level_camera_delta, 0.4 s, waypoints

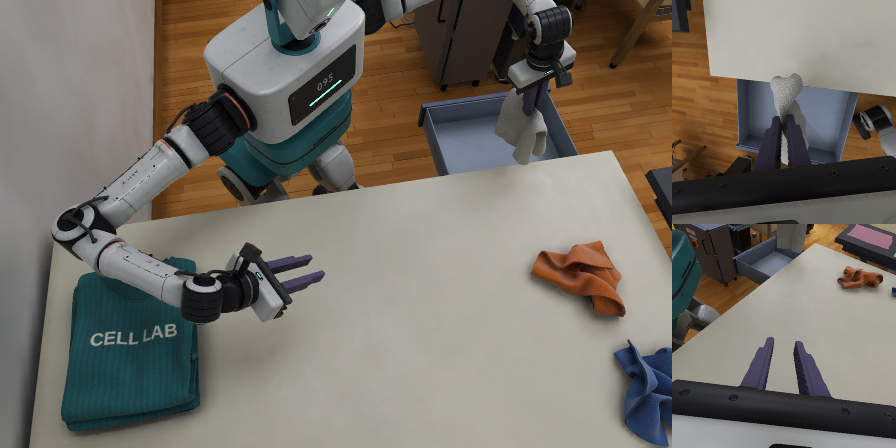R -65 878 353, 61 64 46, 60 0 -80, 32. L 450 880 762, 21 97 8, -90 22 -38, 9. Base. Camera 1871, -2 89 46, 100 2 0

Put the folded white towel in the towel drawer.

R500500500 L600533600510525469496 B500500500
